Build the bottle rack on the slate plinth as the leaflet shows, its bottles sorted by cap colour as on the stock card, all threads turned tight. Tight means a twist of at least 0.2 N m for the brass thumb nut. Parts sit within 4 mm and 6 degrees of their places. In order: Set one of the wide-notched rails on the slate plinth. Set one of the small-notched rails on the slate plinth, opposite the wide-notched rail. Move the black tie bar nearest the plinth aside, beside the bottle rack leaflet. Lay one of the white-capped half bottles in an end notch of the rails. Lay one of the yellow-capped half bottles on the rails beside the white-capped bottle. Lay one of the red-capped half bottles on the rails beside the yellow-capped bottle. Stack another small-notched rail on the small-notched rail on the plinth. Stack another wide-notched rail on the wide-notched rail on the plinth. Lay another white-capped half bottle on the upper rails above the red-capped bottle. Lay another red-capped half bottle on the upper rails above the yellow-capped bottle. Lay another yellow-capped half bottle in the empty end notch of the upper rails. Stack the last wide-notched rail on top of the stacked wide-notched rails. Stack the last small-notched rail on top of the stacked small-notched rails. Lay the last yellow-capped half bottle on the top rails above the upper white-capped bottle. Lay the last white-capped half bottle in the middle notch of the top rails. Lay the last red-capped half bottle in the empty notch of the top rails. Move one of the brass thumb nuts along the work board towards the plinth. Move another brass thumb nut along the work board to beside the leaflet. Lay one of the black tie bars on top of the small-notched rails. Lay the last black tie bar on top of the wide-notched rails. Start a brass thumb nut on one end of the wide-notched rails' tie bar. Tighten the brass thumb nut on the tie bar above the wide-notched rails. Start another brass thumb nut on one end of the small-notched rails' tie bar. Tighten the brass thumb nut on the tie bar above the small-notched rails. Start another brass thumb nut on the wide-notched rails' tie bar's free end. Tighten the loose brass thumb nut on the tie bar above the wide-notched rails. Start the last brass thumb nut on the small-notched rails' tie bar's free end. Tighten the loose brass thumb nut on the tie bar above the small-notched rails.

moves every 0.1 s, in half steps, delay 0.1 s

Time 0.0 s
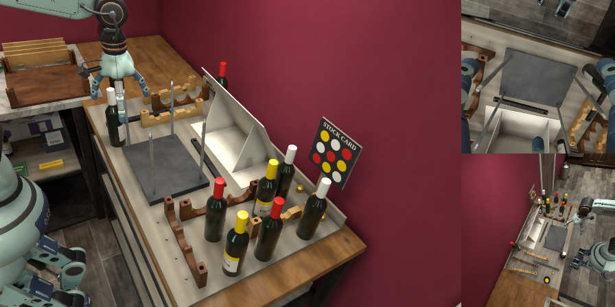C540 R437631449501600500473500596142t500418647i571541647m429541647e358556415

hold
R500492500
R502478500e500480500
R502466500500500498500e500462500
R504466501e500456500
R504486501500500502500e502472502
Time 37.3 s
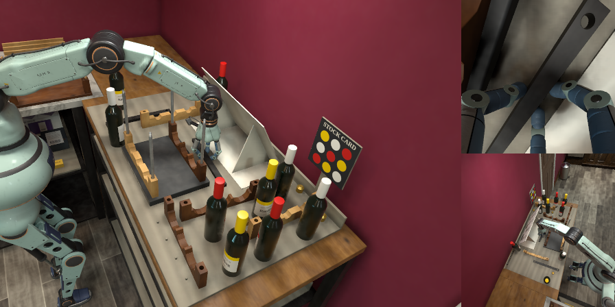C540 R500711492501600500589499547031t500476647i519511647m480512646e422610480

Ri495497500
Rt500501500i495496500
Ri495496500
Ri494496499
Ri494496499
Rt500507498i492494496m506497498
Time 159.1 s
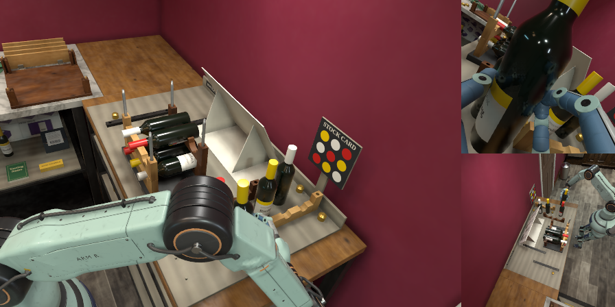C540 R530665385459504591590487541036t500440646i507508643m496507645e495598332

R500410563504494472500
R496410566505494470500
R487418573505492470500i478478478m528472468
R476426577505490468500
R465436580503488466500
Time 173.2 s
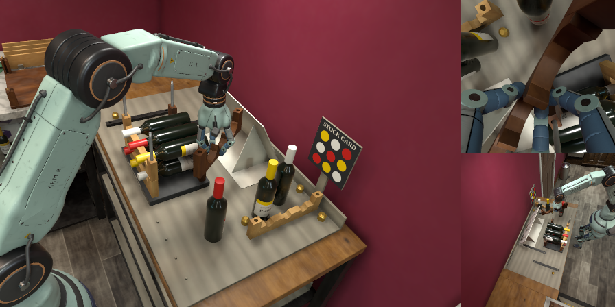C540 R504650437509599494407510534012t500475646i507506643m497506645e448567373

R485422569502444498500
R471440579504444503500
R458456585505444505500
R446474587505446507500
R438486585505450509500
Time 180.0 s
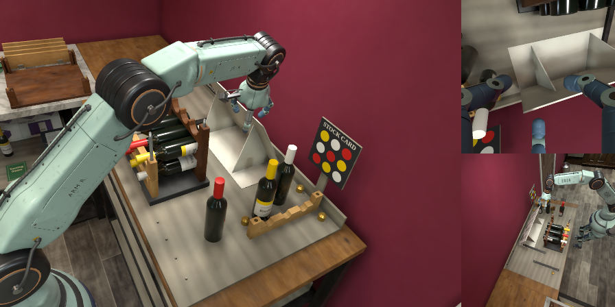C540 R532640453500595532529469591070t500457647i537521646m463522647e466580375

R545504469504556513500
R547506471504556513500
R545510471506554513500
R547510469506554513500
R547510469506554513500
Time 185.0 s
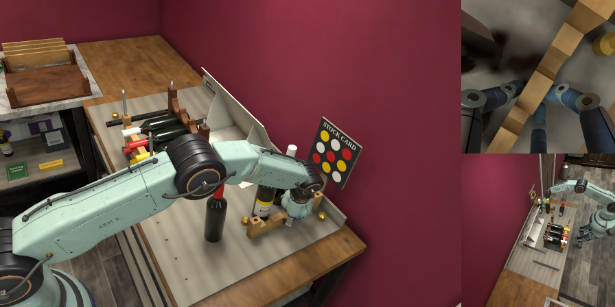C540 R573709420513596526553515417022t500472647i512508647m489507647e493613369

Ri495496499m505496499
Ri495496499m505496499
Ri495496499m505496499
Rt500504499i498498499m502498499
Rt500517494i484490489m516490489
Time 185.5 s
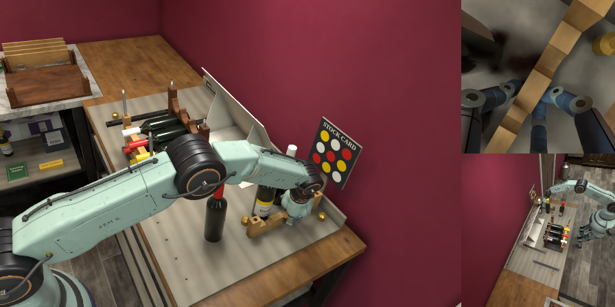C540 R573708420513596526553515417016t500470648i507505648m493505648e493613369

Rt500529486i471483474m529482473
Rt500537479i464478462m536478461
Rt500535480
hold
hold
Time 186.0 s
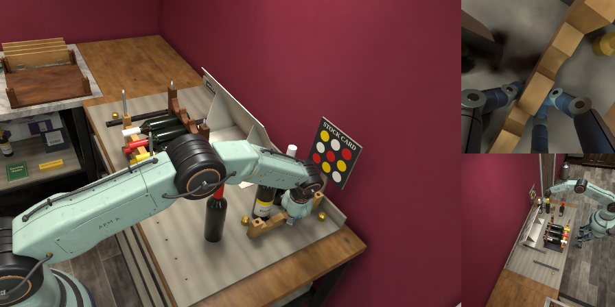C540 R573709420513596526553515417011t500474646i505506646m495506646e493613369

Rt500533482
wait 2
R494474497
R489448492
R488420484500500498500
R490406474498500498500
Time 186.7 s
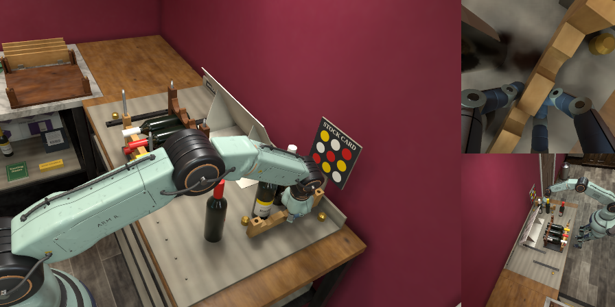C540 R571701419513596526553515417011t500474646i505506646m496506646e490604367

R492396470496498497500
R492394472497498495500
R492392476497496493500
R491392480495494493500
R483394489495490491500
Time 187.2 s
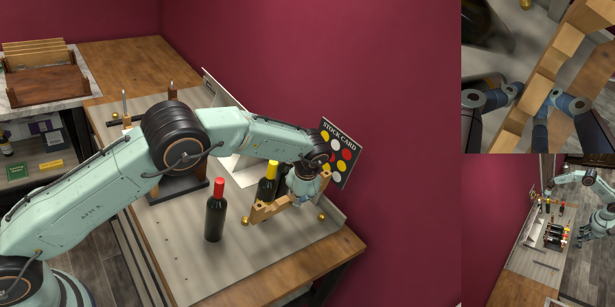C540 R569670411518595523557509418011t500474646i505506646m496506646e481587361

R472394500495486491500
R456400509491480493500
R444410520491476493500
R433422530491474494500
R421436536490470498500
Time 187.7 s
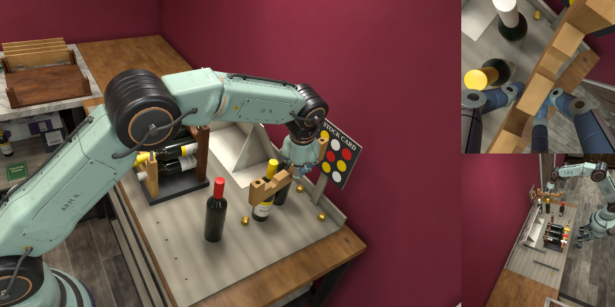C540 R559646414522595522570500428011t500474646i505506646m496506646e467572360

R415450541490468500500
R410460545491468503500
R407470548493468505500
R405476550493468505500
R405482552495468505500
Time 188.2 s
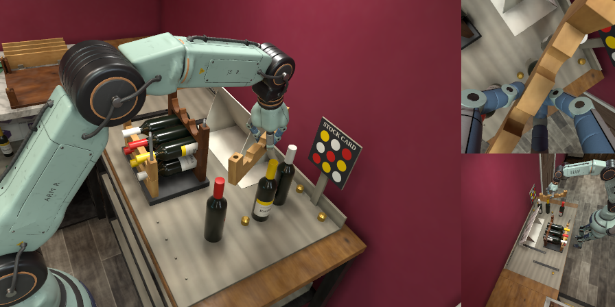C540 R535635425516597519588495452011t500474646i505506646m496506646e454564361

R405484550495468505500
R403486550495466505500
R403488550495466505500
R403490550497468506500
R403492548497468506500
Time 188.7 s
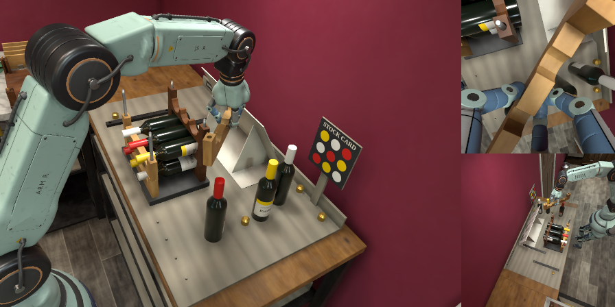C540 R508631439507598518598497481011t500474646i505506646m496506646e445561363

R403494548497466504500
R403494548497466504500
R402494545497468504500
R402494545499468504500
R400494545499468504500
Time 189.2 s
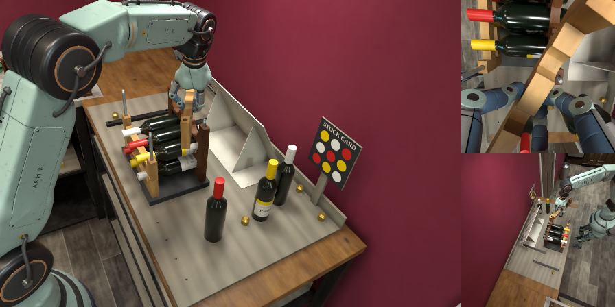C540 R478630453498599516599499515011t500474646i505506646m496506646e438560366

R400496545499468504500
R400496543501468504500
R402496543501470504500
R405496540502472502500
R411500537504476503500
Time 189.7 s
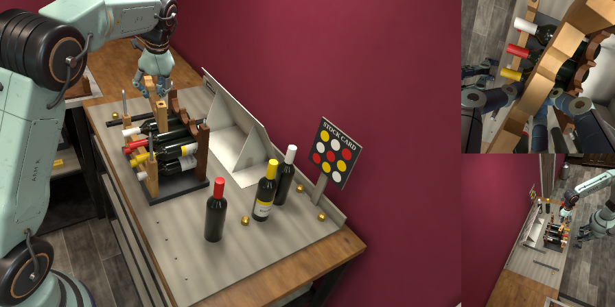C540 R454629463492599515592501540011t500474646i505506646m496506646e431560371

R437510525503484505500
R470520511
R489516502500498502500
R498506500
R500500500
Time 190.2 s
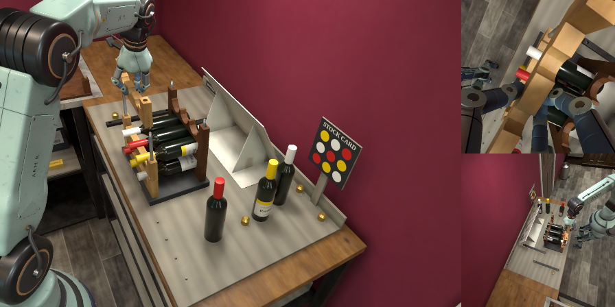C540 R442632467489598515587502549011t500474646i505506646m496506646e429561373

hold
R500502500
R502516500502496502500
R504530503501492506500
R504528503
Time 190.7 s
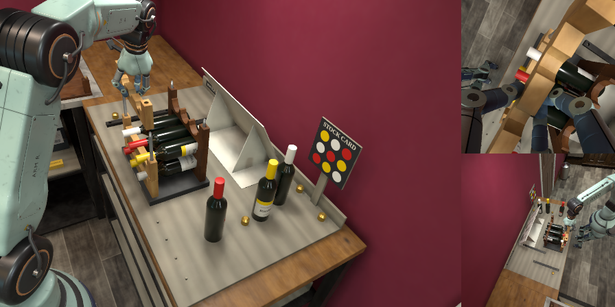C540 R442636468486598515585504552011t500474646i505506646m496506646e430562374

R502518500
R500510498
R498508498
R500512500
R500516500
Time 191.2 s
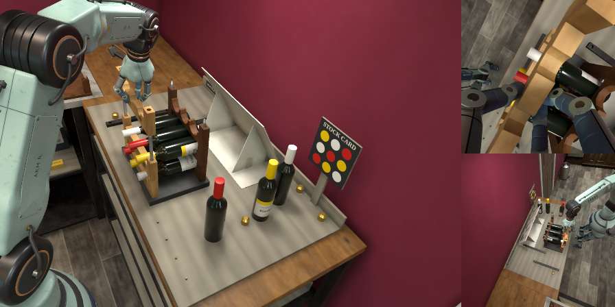C540 R442640468485598515585505552011t500474646i505506646m496506646e430562375

R500528500
R500540500
R500556500
R500568500
R500570498
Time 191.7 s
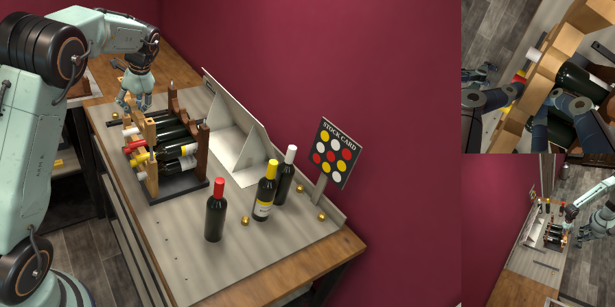C540 R442653468485598515585505552011t500474646i505506646m496506646e431564378

R500562500
R500548500
R500532500
R500516498
hold
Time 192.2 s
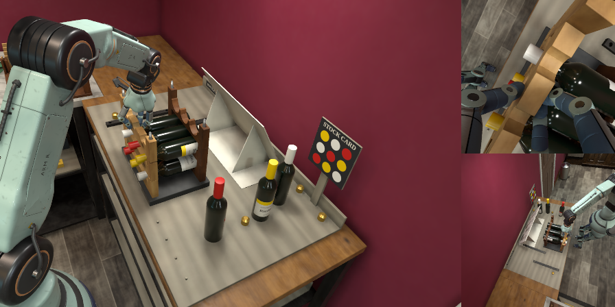C540 R442664468485598515585505552011t500474646i505506646m496506646e432566381

R500500500
hold
Rt500526488i472481475m528481474
Rt500509497i489493493m511493493
R500498500t500499500i501500500m499500500
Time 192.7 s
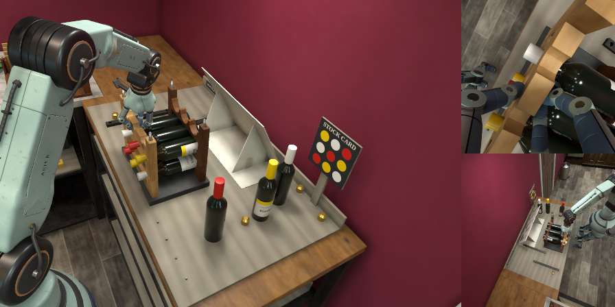C540 R442664468485598515585505552013t500473646i506506646m495506647e432566381

R500496500t500497500i502502500m498501500
R500496500t500496500i504502500m496502500
R500494498502500500500t500483500i522511500m478511500
R502490498t500471500i532516500m468516500
R505476495500500500500t500465500i537519500m462520500
